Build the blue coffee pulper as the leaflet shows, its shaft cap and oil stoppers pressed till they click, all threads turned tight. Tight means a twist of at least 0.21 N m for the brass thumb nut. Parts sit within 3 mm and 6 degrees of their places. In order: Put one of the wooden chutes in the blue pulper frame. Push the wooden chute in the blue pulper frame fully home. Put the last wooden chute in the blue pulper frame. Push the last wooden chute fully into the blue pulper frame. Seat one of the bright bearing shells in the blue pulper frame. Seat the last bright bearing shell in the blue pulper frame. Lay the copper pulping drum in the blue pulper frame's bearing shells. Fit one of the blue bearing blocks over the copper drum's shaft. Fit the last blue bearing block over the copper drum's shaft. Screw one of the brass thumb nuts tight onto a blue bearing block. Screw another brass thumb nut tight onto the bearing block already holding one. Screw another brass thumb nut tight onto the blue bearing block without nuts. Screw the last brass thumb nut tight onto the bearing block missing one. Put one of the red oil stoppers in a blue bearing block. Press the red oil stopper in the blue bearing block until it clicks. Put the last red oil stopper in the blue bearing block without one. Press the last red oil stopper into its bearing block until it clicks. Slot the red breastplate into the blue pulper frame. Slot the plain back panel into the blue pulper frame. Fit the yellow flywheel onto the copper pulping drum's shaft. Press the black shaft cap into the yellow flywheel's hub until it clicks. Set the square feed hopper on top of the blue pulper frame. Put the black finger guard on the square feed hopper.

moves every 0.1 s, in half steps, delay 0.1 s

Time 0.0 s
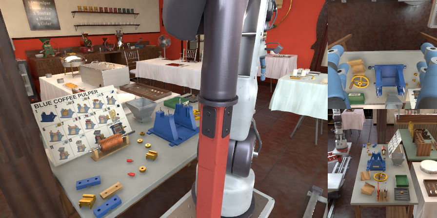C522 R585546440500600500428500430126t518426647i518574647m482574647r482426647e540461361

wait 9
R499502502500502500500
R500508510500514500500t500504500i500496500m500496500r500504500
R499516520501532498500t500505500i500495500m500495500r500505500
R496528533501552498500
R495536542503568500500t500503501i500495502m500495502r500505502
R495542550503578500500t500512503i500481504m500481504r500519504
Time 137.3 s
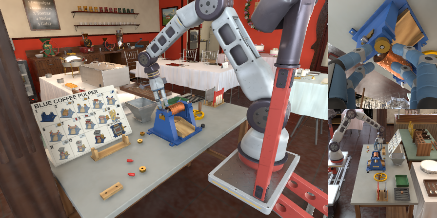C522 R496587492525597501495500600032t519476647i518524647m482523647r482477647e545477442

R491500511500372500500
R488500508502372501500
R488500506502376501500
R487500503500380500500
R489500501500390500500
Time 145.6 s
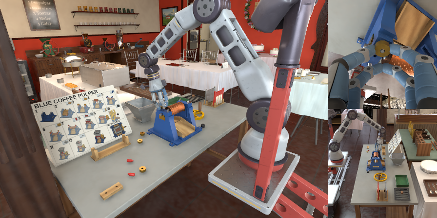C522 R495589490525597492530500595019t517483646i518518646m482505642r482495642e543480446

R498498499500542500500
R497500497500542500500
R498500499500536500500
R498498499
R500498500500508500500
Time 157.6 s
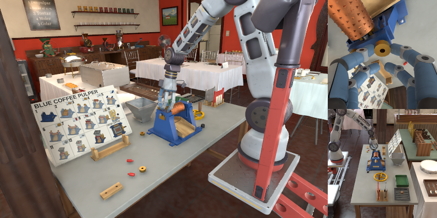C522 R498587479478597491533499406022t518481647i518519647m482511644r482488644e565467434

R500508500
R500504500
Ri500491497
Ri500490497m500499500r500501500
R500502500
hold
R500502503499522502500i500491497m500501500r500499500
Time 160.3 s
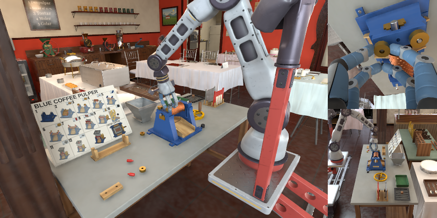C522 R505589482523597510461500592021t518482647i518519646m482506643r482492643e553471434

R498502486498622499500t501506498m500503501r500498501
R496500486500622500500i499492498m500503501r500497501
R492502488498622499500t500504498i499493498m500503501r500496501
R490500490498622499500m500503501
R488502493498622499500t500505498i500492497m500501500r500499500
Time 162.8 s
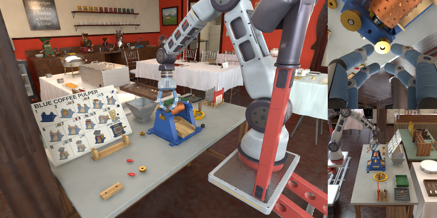C522 R502587476503597474599500512029t518478647i518523647m482512644r482487644e557472440

R512502507500372500500i500499500m500508502r500494502
R507500511500372500500r500496502
R506500512500372500500m500503501
R503500513500372500500
R502500514500372500500r500499500
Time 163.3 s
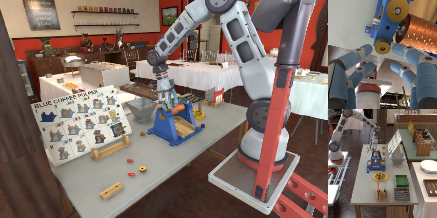C522 R505587479523597488544501590032t518476647i518524647m482523646r482477647e552473438

R499500514500372500500
R496500512500372500500
R492500509499372502500
R491500508499372502500
R489500507500376503500
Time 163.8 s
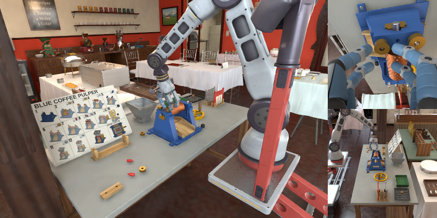C522 R504587483519597517431501572032t518476647i518524647m482524647r482476647e556470431

R489500504502380501500
R489498501502388501500
R488498498500398500500
R488500498499404502500
R491500498499410502500
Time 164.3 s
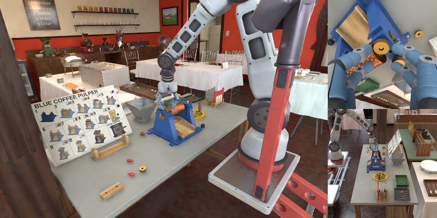C522 R501587484495597525402500480032t518476647i518524647m482524647r482476647e564466427

R493500497502414501500
R494500495500416500500
R495502493500416500500
R495504493500416500500
R496508492502416501500
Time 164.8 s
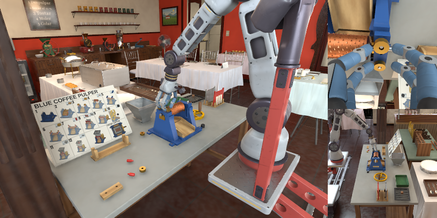C522 R498587483479597514442499419032t518476647i518524647m482524647r482476647e567465428

R496508492500414500500
R500508490500410500500
R500508490499412502500
R501504493499440502500
hold
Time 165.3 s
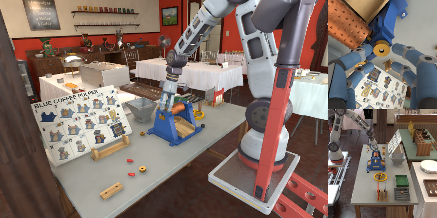C522 R498589480474597498505500400032t518476647i518524647m482524647r482476647e566467433

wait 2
Rt500502500i500498500m500498500r500502500
Rt500506500i500495500m500495500r500506500
Ri500495500
R500500500500506500500t500502500i500495500m500495500r500506500
R500500503500538500500t500506498i500493498m500494498r500507498
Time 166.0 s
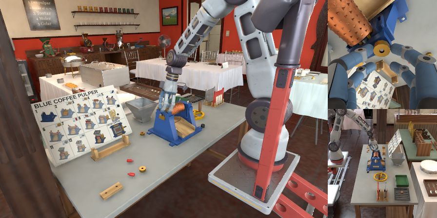C522 R498589480475596493523499403025t518479647i518521647m482520647r482480647e565467434

R501500508501572498500t500514494i500481492m500483493r500517492
R502498510501590498500t500520491i500475488m500476488r500524488
R502498510500590500500t500517493i500478490m500483492r500517492
R504498508500586500500t500517493i500478491m500491496r500509496
R504498508500582500500t500516494i500481492m500493498r500506498
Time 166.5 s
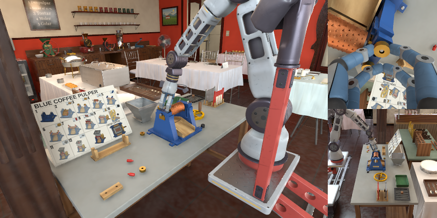C522 R498589482475597507469499405020t518481646i518518646m482506641r482495641e567466430

R505498507500582500500t500515495i500481493m500494498
R508498506500582500500t500514495i500482493m500495498r500505498
R507498503500582500500t500513496i500483494m500496499r500504499
R507498503498586499500t501511496i500486495m500498500r500502500
R509498502498590499500t501509497i500488496m500500501r500500501
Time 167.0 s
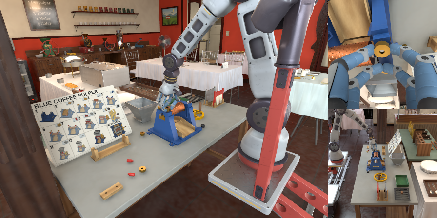C522 R500589484486597522415499448020t518482647i518518646m482506642r482494642e565466428

R512498502500596497500t501507497i500492497m500504501r500496501
R511498499501604498500t500505498i500494498m500505502r500494502
R511500499500614500500t500504499i500495499m500506502r500494502
R512500494500622500500m500505502r500495502
R512500492498626499500t500506498i500492498m500500499r500501500
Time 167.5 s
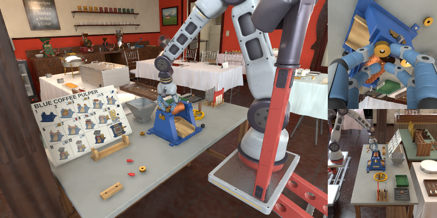C522 R503589484508597524405500530022t518481647i518519647m482511645r482489644e559468429

R509500489498628499500i500491497r500502499
R506500489500630500500t500506498m500498499
R504500488501630498500r500501500
R503500487500628497500i500490497
R498500486498628499500t500507498m500499500r500501500
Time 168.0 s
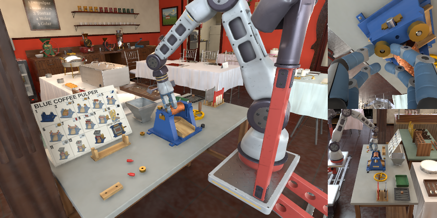C522 R506589481525597504485500599022t518482647i518519647m482511644r482489644e552472436

R497500487500628500500t500506498i500491497
R493500489500628500500m500500501r500499500
R492500491498628499500t500505499i500493498m500502501
R489500491498628499500r500497501
R488500496501628498500t500504499i499494499m500502501
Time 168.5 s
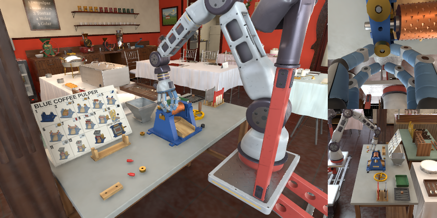C522 R504589477515596478581501558022t518481647i518519647m482511645r482489644e553473441

R487500497501628498500i499495499m500503501r500497501
R487500500500628500500i499496499
R489500504500628500500t500503499i499496499m500503501r500498501
R491500505500618500500i499496499r500498501
R493502505500574500500i499497499
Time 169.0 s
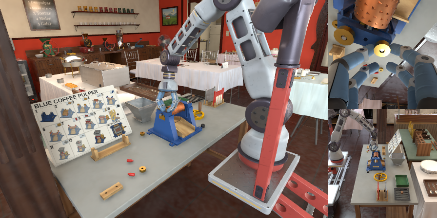C522 R500589477488596476588500453022t518481647i518519647m482515646r482486645e560470439

R499500502500530500500i499497499
Ri499497499
Ri499496499
Ri499496499m500499500r500501500
Rt500502500i500498500r500501500
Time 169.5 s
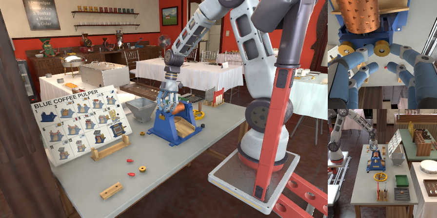C522 R499589478481596482568500427023t518480648i518519647m482515646r482485646e563469437

Rt500499500i500501500m500501500r500499500
R503498497500470500500
R507494495500422500500i500501500m500502500r500498500
R509490495500386500500t500499500i500502500m500502500r500498500
R513488497500372500500i500503500m500502500r500498500
R514492498500372500500t500495499i500506499m500506500r500494500
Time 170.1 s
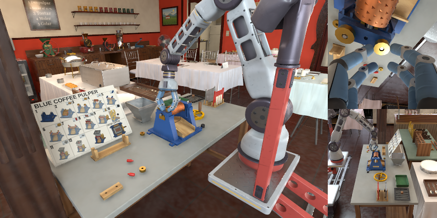C522 R501587477493596475596500474027t518478648i518521647m482517646r482483646e560470439

R514498501499372502500t500497499i500504500m500506500r500493500
R512500504499372502500i500502500
R511500509500372500500t500501499m500503500
R508500509500372500500i500499500
R507500511500372500500
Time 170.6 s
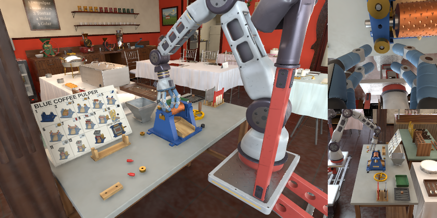C522 R505587478519597482566500575033t518475647i518525647m482523646r482476646e553473440

R504500514499372502500
R502498514500372503500
R499500514502372501500
R496500512502372501500
R492500509500372500500
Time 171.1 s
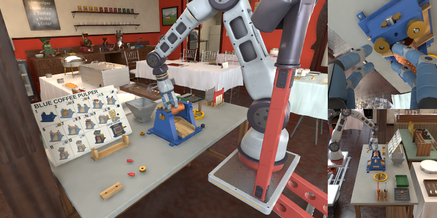C522 R506587482524597509462500593032t518476646i518524647m482524646r482476646e554471434

R491498508500372500500
R489500507500376500500
R489500504499380502500
R487500503499386502500
R489500501502394501500
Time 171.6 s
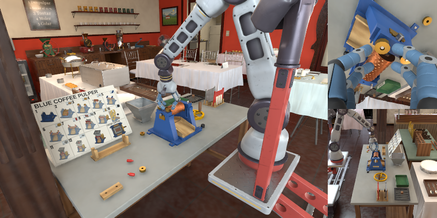C522 R503587484506597524402500521032t518476646i518524647m482524646r482476646e561467428

R490500500502402501500
R493500497500408500500
R492498494499414502500
R492500494499416502500
R495502493500418500500
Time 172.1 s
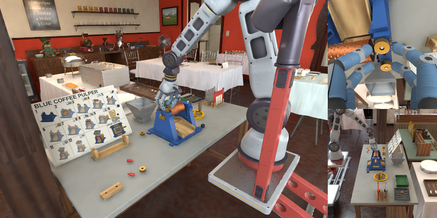C522 R499587483483597519424499435032t518476646i518524647m482524646r482476646e567465427

R495506493502416501500
R496506492502416501500
R496506492500414500500
R499508492500410500500
R500508490500408500500
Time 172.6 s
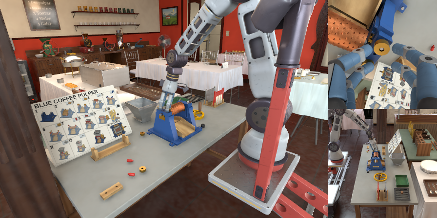C522 R498588481474597503486500401032t518476646i518524647m482524646r482476646e567466430

R501506493499434502500
hold
R500500500500492500500
hold
R500500500
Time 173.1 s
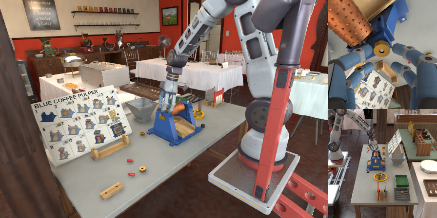C522 R498589480475596493524499403032t518476646i518524647m482524646r482476646e565467434

Rt500502500i500497500m500498500r500502500
Rt500504500i500495500m500495500r500504500
Ri500495500
Rt500504500i500495500m500496500r500504500
R500500500500516500500t500502500i500499499m500499500r500501500
R501500506500548500500t500509497i500486495m500487496r500512496
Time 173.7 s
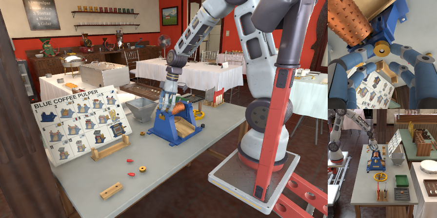C522 R498589480475597493524499403025t518479646i518520647m482519646r482480646e565467434

R501500508500578500500t500519492i500471486m500473487r500527488
R500500510500588500500t501527487i500462479m500464480r500535480
R502498510500586500500t501524488i500465481m500476486r500524486
R502498510500584500500t501523490i500468484m500483491r500518491
R504498508501584498500t500519493i500472488m500488495r500513495
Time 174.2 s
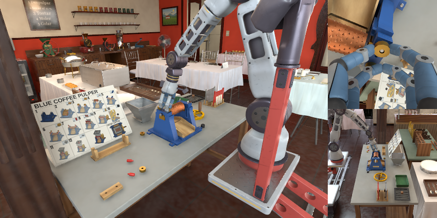C522 R498589482476597510459499409019t519482646i518517646m482504641r482494641e567466430

R505498507500582497500t500517494i500474489m500490496r500511496
R506500505500582500500t500515494i500476490m500491496r500509496
R508500506500582500500t500512495i500481493m500496498r500504498
R509500505500586500500t500509497i500485495m500499500r500501500
R510500503498590499500t500507498i500488496m500502501r500498501
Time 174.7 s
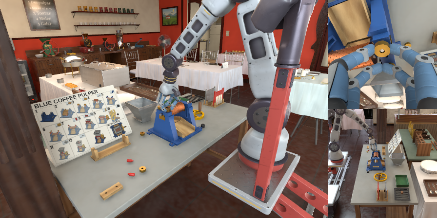C522 R500589484489597523410500457020t519482646i518518646m482506642r482494642e565466428

R512500502500598500500t500506498i500489496m500503501r500497501
R511500499500608500500t500505498i501490497m500503501r500497501
R513500497501616498500t500504499i501492498m500504502r500495502
R512500494500622497500i501491497r500497501
R512502492498626499500t500506498i501490497m500501500r500499500
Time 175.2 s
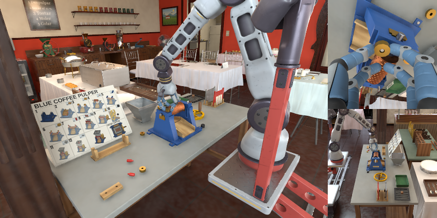C522 R504589484511597523410500544022t518481647i518519647m482510644r482489644e559468430

R510502490500628500500i501490497
R509502489500628500500t500505498i501491497
R504502488500628497500i501490497
R503500487498630499500t500506498i501489496m500499500r500501500
R498500486498630499500t500508497i501487496m500497499r500503499
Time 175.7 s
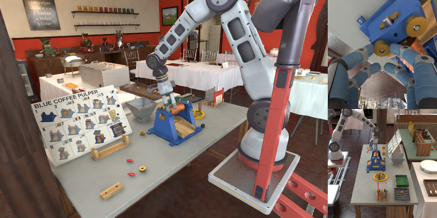C522 R506589481526597500499500600021t518481647i518518647m482510644r482489644e552472436

R496500486500628500500t500509497i501486496m500496499r500504499
R492502488500628497500i501487496
R490500490500628500500t500508497i501487495
R489502494500628500500i501489496m500501500r500499500
R488500496500628500500t500506498i501490497m500503501r500498501
